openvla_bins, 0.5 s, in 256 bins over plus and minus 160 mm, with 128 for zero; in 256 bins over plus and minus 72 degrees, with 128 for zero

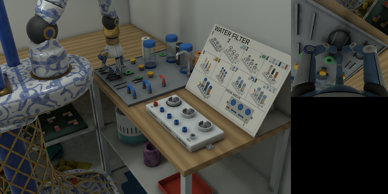R -139 -115 1648, 5 85 52, -43 -45 78, 16, tips 0 -16 133, 14 8 132, -14 8 133. Base. Camera 782, -6 -85 -52

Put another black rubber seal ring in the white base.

129 138 135 128 128 128 29 128 128 128 128 128 128 128 128 128 128 128 128
